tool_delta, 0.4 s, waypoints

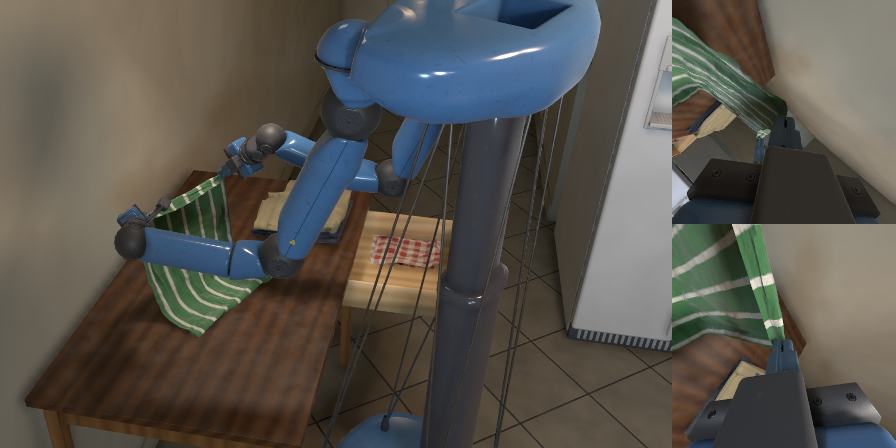R -273 945 1722, -60 67 43, -55 -74 39, 2. L -439 949 1489, -15 33 93, -58 -79 19, 2. Base. Camera 2041, 1 54 84, 100 -3 0

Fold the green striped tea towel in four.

R500501545500500500499 L532497531503505507499 B500500500
